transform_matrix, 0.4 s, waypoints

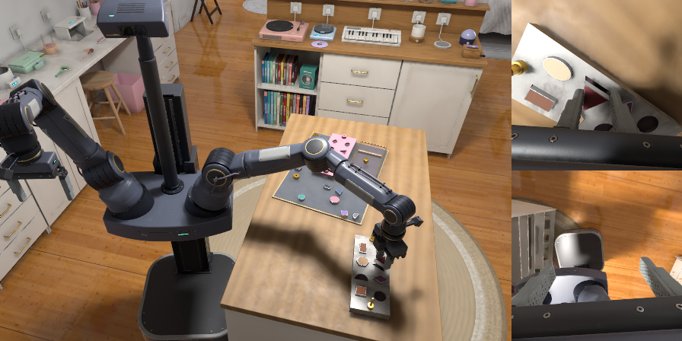R 397 -203 1284, 0 0 -100, 0 -100 0, 110. L 363 714 941, 0 0 -100, 96 27 0, 33. Base. Camera 1144 317 1983, -76 1 -65, 2 100 -1
right matrix: 1.000 -0.001 -0.002 0.397 -0.001 -1.000 -0.001 -0.203 -0.002 0.001 -1.000 1.284; gripper: 0.110
left matrix: -0.273 0.962 -0.002 0.363 0.962 0.273 -0.003 0.714 -0.003 -0.002 -1.000 0.941; gripper: 0.033
base: 0.000 0.000 0.000

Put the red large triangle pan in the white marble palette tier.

right matrix: 1.000 -0.001 -0.001 0.397 -0.001 -1.000 0.000 -0.203 -0.001 0.000 -1.000 1.284
left matrix: -0.273 0.962 -0.001 0.362 0.962 0.273 -0.004 0.714 -0.003 -0.002 -1.000 0.933; gripper: 0.000
